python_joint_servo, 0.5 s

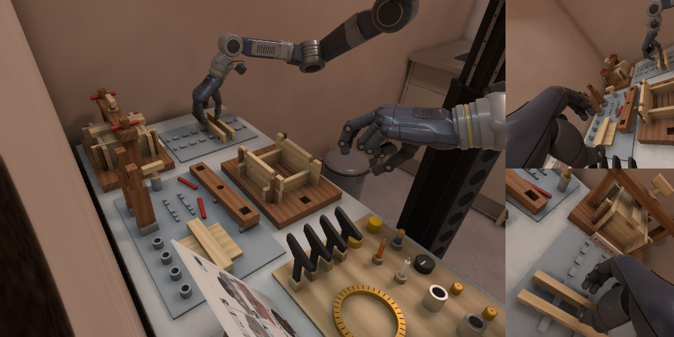R joints 57 57 -60 68 55 -70 -15, 585 -385 65, -9 -2 -100, 97 21 -9, 26, tips 15 26 125, 24 67 126, 7 67 125, -10 40 66, -22 39 59. L joints 81 60 -68 114 94 -60 -25, 463 205 255, 33 -34 -88, -61 63 -47, 46, tips 15 -16 124, 24 -78 125, 6 -78 125, -10 -40 66, -22 -39 60. Torso joints 586. Base. Camera 788 543 549, -29 -75 -59, -93 36 0
right.servo_j([0.989, 0.991, -1.046, 1.191, 0.965, -1.216, -0.260])
right.gripper.move(0.026)
right.move_thumb(0.015, 0.026, 0.125)
right.move_index(0.024, 0.067, 0.126)
right.move_middle(0.007, 0.067, 0.125)
right.move_ring(-0.010, 0.040, 0.066)
right.move_little(-0.022, 0.039, 0.059)
left.servo_j([1.419, 1.041, -1.186, 1.991, 1.640, -1.044, -0.442])
left.gripper.move(0.046)
left.move_thumb(0.015, -0.016, 0.124)
left.move_index(0.024, -0.078, 0.125)
left.move_middle(0.006, -0.078, 0.125)
left.move_ring(-0.010, -0.040, 0.066)
left.move_little(-0.022, -0.039, 0.060)
torso.move(0.586)
base.move(0.000, 0.000, 0.000)

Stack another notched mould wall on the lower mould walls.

right.servo_j([0.984, 0.961, -1.053, 1.167, 0.949, -1.180, -0.279])
right.gripper.move(0.000)
right.move_thumb(0.015, 0.037, 0.125)
right.move_index(0.024, 0.055, 0.125)
right.move_middle(0.007, 0.057, 0.125)
right.move_little(-0.021, 0.039, 0.059)
left.gripper.move(0.047)
left.move_index(0.024, -0.077, 0.126)
left.move_middle(0.006, -0.077, 0.125)
left.move_ring(-0.010, -0.040, 0.065)
left.move_little(-0.021, -0.039, 0.059)
